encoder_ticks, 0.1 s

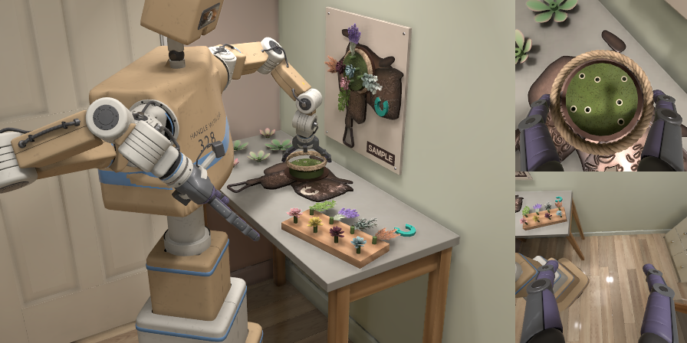R joints 77 121 -45 139 -57 36 -173, 263 -391 411, 53 42 -74, 61 -79 -1, 126, tips 0 -74 146, 0 74 147. L joints 73 78 -119 89 -56 -34 -68, 209 683 57, -7 54 -84, 99 13 0, 126, tips 0 82 141, 0 -82 142. Torso joints 553. Base. Camera 566 -1394 983, -23 88 -42, 97 24 -3
2922,3426,1537,3627,1397,2457,84,126,0,-74,146,0,74,147,2882,2934,693,3056,1416,1663,1274,126,0,82,141,0,-82,142,553,0,0,2048

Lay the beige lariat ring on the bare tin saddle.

2922,3425,1538,3627,1397,2456,84,126,0,-74,146,0,74,147,2859,2910,673,3021,1464,1682,1262,126,0,73,145,0,-67,148,553,0,0,2048
